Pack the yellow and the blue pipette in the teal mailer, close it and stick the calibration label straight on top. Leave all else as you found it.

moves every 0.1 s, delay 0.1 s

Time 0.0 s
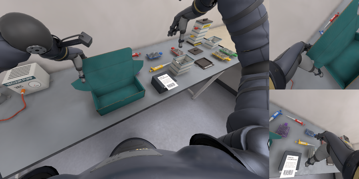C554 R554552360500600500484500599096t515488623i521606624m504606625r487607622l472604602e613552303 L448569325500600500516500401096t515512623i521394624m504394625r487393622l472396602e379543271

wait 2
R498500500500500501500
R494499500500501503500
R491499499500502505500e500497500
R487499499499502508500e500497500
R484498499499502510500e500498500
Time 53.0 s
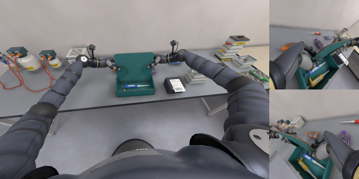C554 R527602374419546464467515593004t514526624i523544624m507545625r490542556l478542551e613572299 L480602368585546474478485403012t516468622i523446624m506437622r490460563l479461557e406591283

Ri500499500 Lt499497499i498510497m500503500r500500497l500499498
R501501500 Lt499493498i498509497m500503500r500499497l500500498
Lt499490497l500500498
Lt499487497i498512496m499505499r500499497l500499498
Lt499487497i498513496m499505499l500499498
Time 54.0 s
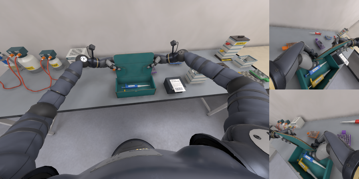C554 R527602373419546464467515593005t513525624i524545624m507545625r490542556l478542551e614572299 L480602368585546474479485403006t516471624i526452625m506448621r490458556l478459551e406591283

R505500496500499500500t500497500i500502501m499503500 L497500494500498500500t500502500i500495501m500495501
R505499496t500497499i500504501m500504499 L496500494t500502500i500495500m500495501
R504499496t500495500i501510501m501513501r500499502l500499501 L493500494501499500500t500504500i500489499m500493501r500500502l500500501
R505499497t501494500i500520501m500517500r500497503l500500503 L487500495500499500500t500504500i501482498m500493502r500500504l501501503
R508499497t502495500i500520500m499518499r500499506l500499503 L480500495i499482497m500494502r500501503l500501503
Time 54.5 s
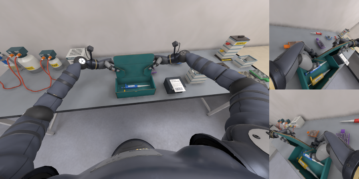C554 R529603371419546463466515593018t513519624i524551625m507553625r490542556l478542551e615571297 L478602365586546477482485403019t515476624i525445627m506440622r490459558l478459552e402592279

R514500498i499513499m499509499r500499504l501498506 L475495495501500501500t499501500i498487498m501496502r500500502l501502505e484494491
R520500499t502500500i499503500m499502500 L472485496503499503500t500499500i499498501r500500502
R524501504502498499500t500503500i500498500r500500502l500500503e504497496 L477471497505498506500t500497500i500503501r500500502
R526503511505497497500t500505500r500500502l500500502e499497502 L490457498507498509500t500495500i500504501r500500502l500500502
R519505517509496495500t500507500r500500502 L499449499508498511500m500499500r500500502
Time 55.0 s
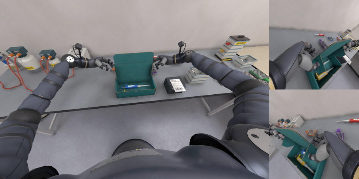C554 R538602371420547463465514593038t515516624i524569625m506568625r490540562l478540558e618571294 L465596363584551481485488402031t515477624i524430625m507434625r490460563l479461558e394588275

R506507522512494494500t500507500r500500502 L502448499509497512500r500500502
R497509524513493493500t500507500r500500502 L506451500510497513500r500500502
R493510524514493492500 L513459500510497513500
R491512522514494492500 L524470501510496513500
R487515518513495493500 L534482502510496514500
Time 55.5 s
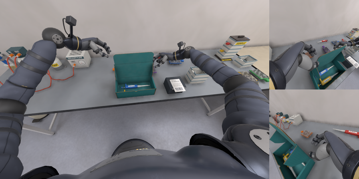C554 R542607383431564466456499590027t515525624i524567625m506567625r490540565l478539559e610572302 L467570364570571496491503400026t515474624i524432625m507433625r490460565l479461560e391572280

R482518511509496495500 L541491502511497514500
R478520502505498497500 L545497502511497514500
R477520496 L546499503511496514500
R476520493e494507501 L546500503511496514500e532487524
R482516494 L546500502511497514500
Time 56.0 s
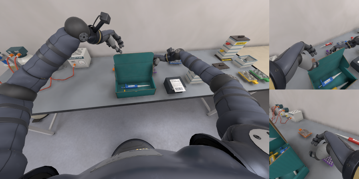C554 R532617387438573472450491586026t515526624i524567625m506567625r490540566l478539559e601577307 L488566366549586517495522403026t515474624i524432625m507433625r490460566l479461560e403565292

R491507497 L546500502511497514500
L546500503511496513500
L546500503511496513500
L545500502510496514500e548483515
L546500502510496514500e551479512
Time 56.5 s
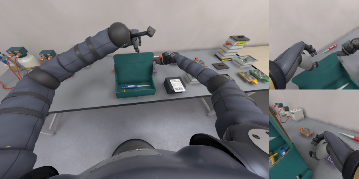C554 R527622386438573472450491586026t515526624i524567625m506567625r490540566l478539559e600578307 L512566368525589538493540409026t515474624i524432625m507433625r490460566l479461560e425559303

L535500502509497511500e539481507
L516500500e516491502
L502500500e502498500
hold
hold
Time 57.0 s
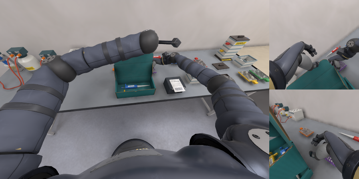C554 R527622386438573472450491586026t515526624i524567625m506567625r490540566l478539559e599578307 L526567369509587549490549414026t515474624i524432625m507433625r490460566l479461560e441552306

hold
hold
R501499499 L501500500
hold
hold
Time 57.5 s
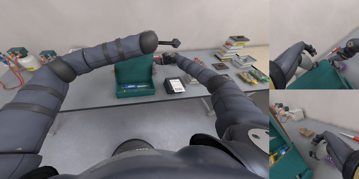C554 R527622386438573472450491586026t515526624i524567625m506567625r490540566l478539559e600578307 L526567369509587549490549414026t515474624i524432625m507433625r490460566l479461560e441552306

hold
R493508491500499500500 L499518501508499501500t500496500i500504500m500504500
R486515483500498500500 L498534502515498502500
R489513484 L499532500518499502500t500496500i500504500m500504500
R497506489 L500521498518500502500t500497500i500504500m500504500e497517498
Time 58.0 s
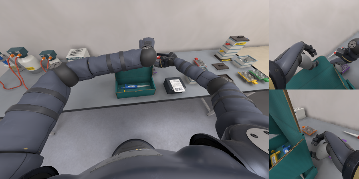C554 R524626381438573471449491585026t515526624i524567625m506567625r490540566l478539559e601580306 L526576370507579561491561421020t515470624i524436625m507436625r490460566l479461560e440558306

L500512497518500502500t500497500i500504500m500504500e499510499
R501500498 L500506496518500503500t500497500i500504500m500504500e501509499
L500504497518500502500t500499500i500502500m500504500e503509499
L500505497517500502500t500501500i500500499m500504500
L501505496513500502500i500501499m500504500
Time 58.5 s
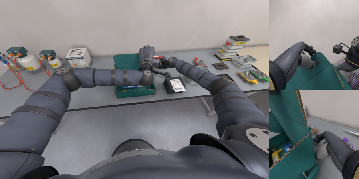C554 R524626379438573471449491585026t515527624i524567625m506567625r490540566l478539559e603580304 L526579369505554584488584447013t516468624i524437626m507442625r490460566l479461560e440564305

L501505495507500501500i500503499m499500500e500514497
L501506495503500500500t500489497i499509498m499503498r500500499l500500499e500514497
L501507495t502479493i498514496m499508495r500500497l501500497e500513497
L501509494t502472489i497519494m499512494
L501511494t503475490r500500497l501499497
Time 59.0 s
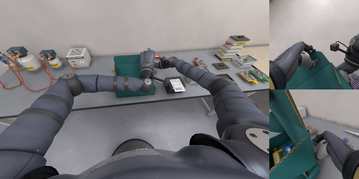C554 R524626379438573471449491585026t515527624i524567625m506567625r490540566l478539559e603580304 L526580366504545589488589455009t516465623i524436626m506445624r490460564l479461558e441570304

L501515493t502478491r500500497
L501519493t502482492i497517494m500512494l500500498
L501520494t502485494i497517494r500500497l500500498
Rt500498501 L501520495t502489495m501513493l500500498e500516495
L501522494t501491497m501514492r499499497l500499498e500522492
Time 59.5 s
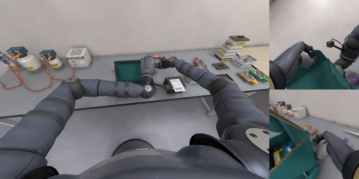C554 R524626379438573471448490585025t515527624i524567625m506567625r490540566l478539559e603580305 L527585361505544589488589456000t516453620i523440625m504444625r491460559l479460554e441574303

L502523494t502489495i498513496m500512494l500499498e501519493
Rt501498500 L502518497e501511496
Rt502499500 Lt501486493i498511496m498511494r500499499l500499498
L501507503
hold
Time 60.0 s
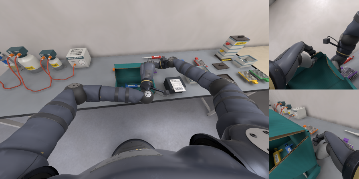C554 R524626379439573471448491585026t515527624i524567625m506567625r490540566l478539559e603580305 L527590358505544590488589457000t516456621i523441625m506443624r490458557l478458551e441581301

Rt501498500 L501507502t501488494i499508497m499509496r500499499
L501511497498497502500t500496498i500503499m500503499r499500500e505512495
L502516492499495503500t500501500i500499500m500499500r500501500e508523490
L501519493499496503500t500502500i500499500m500499500l500500501e506526488
L500521496498499501500t500503500i500498500m500499499e502524487
L499520499494501499500t500504500i500498500m500499499e497516490
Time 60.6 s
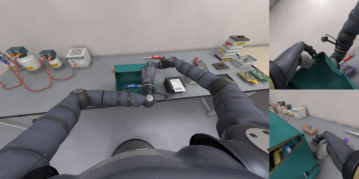C554 R524626379438573471448490585026t515526624i524567625m506567625r490540566l478539559e603580304 L527594355500544590487589457005t516458621i523438625m506439626r490459556l478458551e443588297

L499516499490503498500t499516502i500489499m501491499r500502502l500500502
L502503495486505497500t499524502i500485499m501487499r500501506l501502505
Rt500499500 L505488492482506495500t499522502i500486499m501489499r500500505l501501503
L504477492481506494500t500510501i500490499m500494499r500500504l501502504
Rt499500500 L501473494482505494500t500501501l501502503e494485508
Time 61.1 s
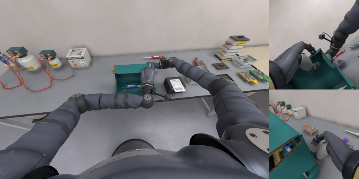C554 R524626379438573471448491585027t516525624i524567625m506567625r490540566l478539559e603581304 L528597351508559580489580442047t515482624i523420625m507421625r490460561l478460555e440592295

Rt499501500 L499470500483505493500i501501500m500501499r500500502e493477512
L498467506484505493500i501506501m500502500r500500502l500500502e493477511
L498468512484505492500t500499500i500507501m500504501r500500502e495480508
L497471517483504492500m500504501
L496477521483503493500r500499501
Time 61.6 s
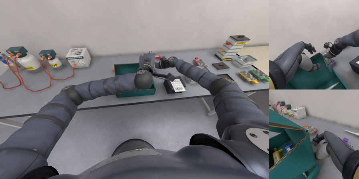C554 R524626379438573471449491585026t515526624i524567625m506567625r490540566l478539559e603580304 L529581351524579556491559420047t515483625i524421625m507420625r490460565l479461559e437581300

L497483524483503493500
L497493524482502494500
L498502521482501496500
L499510517482500498500e507486505
L498515513483500498500e502483505
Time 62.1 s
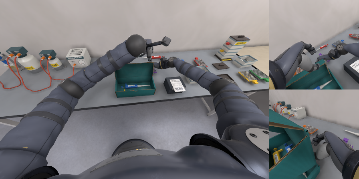C554 R524626379438573471449491585026t515526624i524567625m506567625r490540566l478539559e603580304 L528575362535590525492530405044t515483625i523423625m507423625r490460566l479461559e439574302

L498510507489500499500e500489503
Le500496501
hold
hold
hold
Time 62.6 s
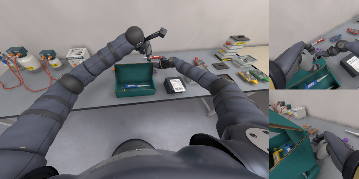C554 R524626379438573471449491585026t515526624i524567625m506567625r490540566l478539559e603580304 L527579365536593510492513401044t515482624i523423625m507423625r490460566l479461559e440569304

L500501500
hold
L499501500t500501500
L499501500
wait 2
L501506497500501500500t500511500i500492500m500492500
R500501500 L502511493500503500500t500513499i500491500m500491500
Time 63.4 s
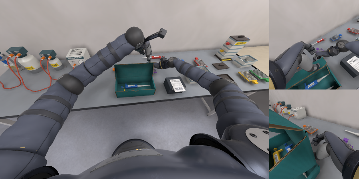C554 R524626379438573471449491585026t515526624i524567625m506567625r490540566l478539559e603580304 L527580365536593510492514401044t515482624i523423625m507423625r490460566l479461559e440570304

R500502500500501500500 L502515485t500512499
L502516477t499508499
R501501500 L503518474
R501501500500501500500 L503519475
L502522478500500500500t498502500
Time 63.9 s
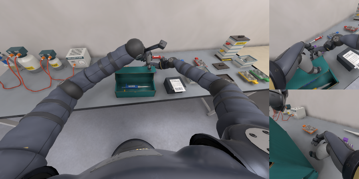C554 R524627379438573472449491586026t515526624i524567625m506567625r490540566l478539559e603581304 L528587356536593509490514401066t516496624i523415625m507415625r490460566l479461559e437577302

R501502500 L502524480t499501501e493515493
R501502500500501500500 L502524482t499500501e494512494
L501522485t499498501
L500514492
L500506498t499497500
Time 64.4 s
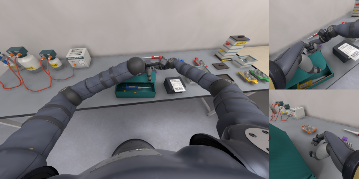C554 R524628379438573473451490587026t515526624i524567625m506567625r490540566l478539559e603581303 L529599346536593509490514401066t515496624i523415625m507414625r490460566l479461559e434584298

Lt500494500i500504500m500503500
Lt501485499i500508500m499508499r500500497l500499498
Lt501477498i499512499m499512498l501500497
Lt501482499i499509500m500509499r500500497l501500497
R499500500 Lt500488500i499507500m500506500r500500497l501500498
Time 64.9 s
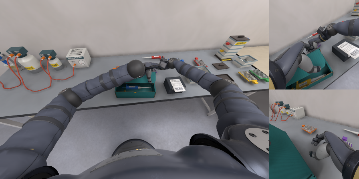C554 R524628379438573473451491587026t515526624i524567625m506567625r490540566l478539559e603581303 L529600345536593509490514401062t515492624i524416625m506415625r490459563l479460557e434585298

Lt500492500i500504500m500504500l500500498
R499500500 Lt500495500i500503500m500503500r500500497l500500498
Lt500497500i500502500m500502500l500500498
Lt500498500r500499498l500499499
Lt500498500i500501500
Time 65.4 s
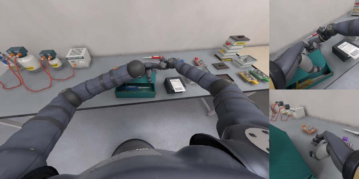C554 R524628379438573473451491587026t515526624i524567625m506567625r490540566l478539559e603581304 L529600345536593510490514401063t515493625i524416625m507415625r490460560l479461554e434585298

R504500497500503500500 L500503500502501500500t500491500i500505500m500505499r499499501l500499501
R511500492500508500500 L499505499506502500500t501480498i499510499m499510498r499499501
R512500489500509500500 L499508498509502501500t501470496i499515499m499514498r500499499l500500499
R506499490 L499510497510502501500m499514498r500499498l500499498
R501500493 L499512496510503501500t500468494i499517498m500516497r500499497
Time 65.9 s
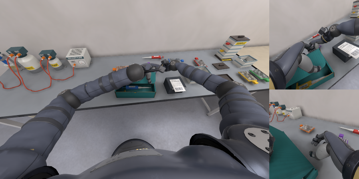C554 R527628377435573478459490591026t515526624i524567625m506567625r490540566l478539559e609580299 L529601345536592516488522403060t516492625i524417625m506417625r490458559l478459554e432587297

R499501495 L499513496510503501500l500499498
R499501497 L500512498507502501500m500514497
hold
L500507501499501500500t497467494m499512498r500499499
R500501501 L500507502
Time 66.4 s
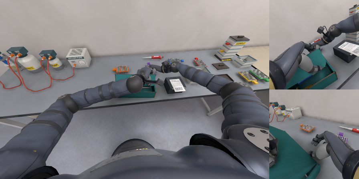C554 R527628374435573479460490591026t515527624i524567625m506567625r490540566l478539559e611579298 L529604344536588530485537409059t518493625i524419625m507419624r490457557l478458551e430591294

hold
Lt496467494m500512498
hold
R500501502t501499500
hold
Lt495467494
hold
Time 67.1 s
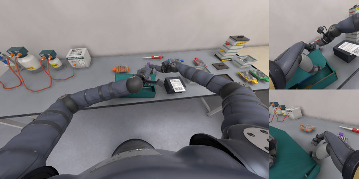C554 R527628375435573479459490591026t515526624i524567625m506567625r490540566l478539559e611579298 L529604344536588530485538409059t518493625i524419625m506419625r490457557l478458551e430591294

hold
R501501501 L500504504494501500500t497483499i500507500m500506499
L501502505490502500500t501500500i500500501m500501500
L501505504492503500500t501501500i500498500m500499500
L501510501t501502500i500497500m500497500
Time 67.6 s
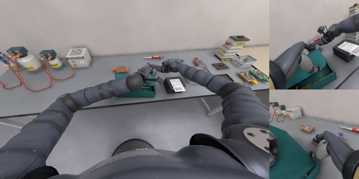C554 R527628375435573479459490591026t515526624i524567625m506567625r490540566l478539559e611579298 L529604344536590525484532407061t517494625i524418625m506419625r490457556l478458551e430590295

Rt499500500 L501513500497502500500m500498500r500500501
L501515501t497496500m500498501r500503511l501503509
Rt500498501 L501516502498502500500t497494500i500503500m500502500l501503508e497503498
L500514503t497482500i499508499m500507499r500501506l501501505e496502498
Rt502495501 L499511505t498471498i499512499m500512498r500499500l500499498
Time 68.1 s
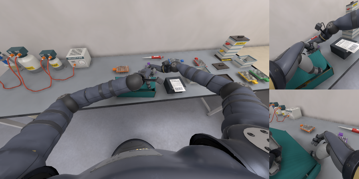C554 R528627375435573479459490591023t514530624i524567625m506567625r490540566l478539559e611579298 L530607342537591521481529406069t518500624i524416625m506416625r490460562l479461558e429591294

Rt502494501 Lt499469497i499510499r500500497l501500497
R499502499t502494501 L499504503t499482498i500509499m499509499r500500497l501500498
Lt499493499i500506500m499508500r500500497l501499498
Rt502494500 L499503502500500500500t498501500i500503500m499505501l500500498
Rt502494500 Lr500499498l500499498
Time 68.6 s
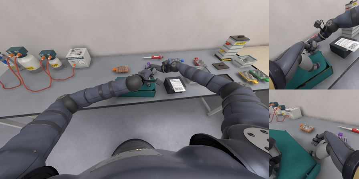C554 R528627375435573479459490591024t515528625i524567625m506567625r490540566l478539559e611579298 L530609343537591520480528406038t517480624i523428625m506426624r490460560l479460555e429591293

Lm500502500
Rt501493501 Lt498498500r499498499l500499499
Lt498499500i500499501m500501500r499499501
Rt501493501 L499502502502500500500t498495499i500500501m500503499r500500502l500501501
L499502502504500500500l500501502
L499502503506500500500i500501499r500501502
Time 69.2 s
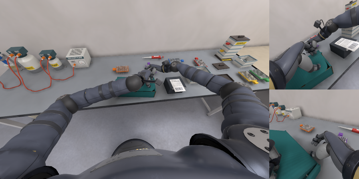C554 R528627375435573479459490591025t515527624i524567625m506567625r490540566l478539559e611579298 L530610342538590520480529406042t517485624i523428625m506428625r490458559l478459553e429592293

Rt502493501 L499502504507499500500m500501500l501500502
L499503504508499500500r500500501
L499503503508500500500r500500501
L499502503506500500500
hold
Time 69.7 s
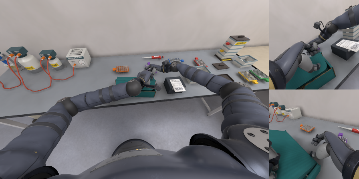C554 R528627375435573479459490591026t515527624i524567625m506567625r490540566l478539559e611579298 L530610343538587531480540411039t517483624i523429625m506429624r490459561l479460556e428594291

Rt502493501 L500502503t498496500
hold
hold
hold
hold
hold
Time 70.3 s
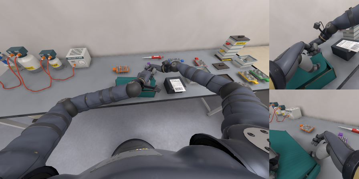C554 R528627375435573479459490591026t515526625i524567625m506567625r490540566l478539559e611579298 L530610343538586533480542411039t517483624i523429625m506429624r490459562l479460556e428595291

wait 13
Rt502494500
hold
hold
Rt502493501
hold
hold
hold
hold
hold
hold
hold
Rt502493501
hold
hold
hold
hold
hold
hold
hold
hold
hold
hold
hold
hold
Rt502494501
hold
hold
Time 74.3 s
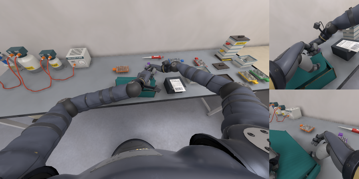C554 R528627375435573479459490591026t515526625i524567625m506567625r490540566l478539559e611579298 L530610343538586533480542411038t517483624i523429625m506429624r490459562l479460556e428595291

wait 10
L499505500505499501500
L499508498509499500500
L499510496511500500500
L499511495511500500500e496512490
L499511496511500500500e497511490
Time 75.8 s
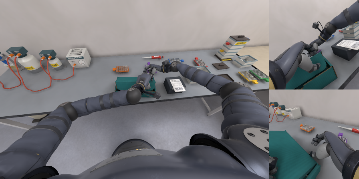C554 R528628375435573479459490591027t515526625i524567625m506567625r490540566l478539559e611579298 L530613341538582543480553417038t517482624i523429625m506429624r490459562l479460556e427599288

L500510497510500500500e498512489
L500506499506500500500e500508493
Le500503497
Rt502495500
L499501502501499500500
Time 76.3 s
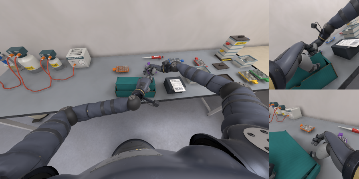C554 R528628375435573479459490591027t515526625i524567625m506567625r490540566l478539559e611579298 L530616340539577551480561423037t517482624i523429625m506429624r490459562l479460556e426603284

hold
hold
R500501498500501500500 L500501500496500500500
R501501498500502500500t501495501 L499501497490500500500t500499500
R502501499 L499502496486500501500t500501500i500499500m500499500e500491509
